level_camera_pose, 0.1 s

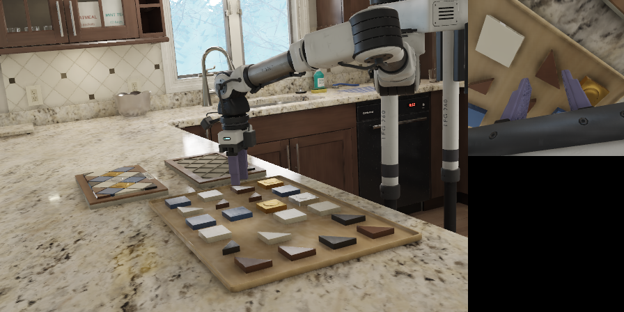R -13 304 1173, 0 100 0, 37 0 93, 45. Base. Camera 348, -2 21 98, 100 9 0
R497576543500600500537500593045 B500500500

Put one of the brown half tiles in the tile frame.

R497578543500600500537500593045
